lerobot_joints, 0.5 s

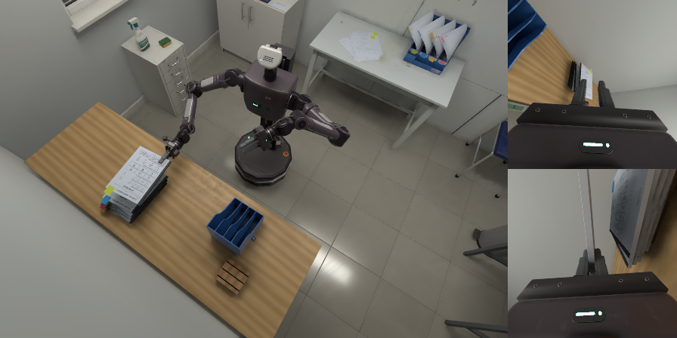R joints 33 59 -48 93 23 -20 -35, 715 -354 933, 100 -4 5, 5 -9 -99, 9. L joints 107 62 -66 115 -51 -4 0, 564 105 1228, 77 -59 -25, -7 -47 88, 22. Torso joints 594. Base. Camera 1116 398 2256, -41 -18 -89, -46 89 3
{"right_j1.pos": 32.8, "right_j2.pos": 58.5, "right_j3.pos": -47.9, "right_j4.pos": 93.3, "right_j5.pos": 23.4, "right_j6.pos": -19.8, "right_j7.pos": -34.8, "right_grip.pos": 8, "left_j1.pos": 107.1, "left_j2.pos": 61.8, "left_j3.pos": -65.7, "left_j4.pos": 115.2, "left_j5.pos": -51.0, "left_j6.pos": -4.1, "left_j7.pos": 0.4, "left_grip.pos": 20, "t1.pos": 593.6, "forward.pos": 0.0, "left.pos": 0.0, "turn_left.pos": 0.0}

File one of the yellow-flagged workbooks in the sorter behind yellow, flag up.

{"right_j1.pos": 39.0, "right_j2.pos": 57.4, "right_j3.pos": -55.7, "right_j4.pos": 87.4, "right_j5.pos": 35.3, "right_j6.pos": 3.9, "right_j7.pos": -66.0, "right_grip.pos": 0, "left_j1.pos": 107.1, "left_j2.pos": 61.9, "left_j3.pos": -65.7, "left_j4.pos": 115.3, "left_j5.pos": -51.0, "left_j6.pos": -4.1, "left_j7.pos": 0.4, "left_grip.pos": 20, "t1.pos": 593.8, "forward.pos": 0.1, "left.pos": 0.0, "turn_left.pos": 0.0}
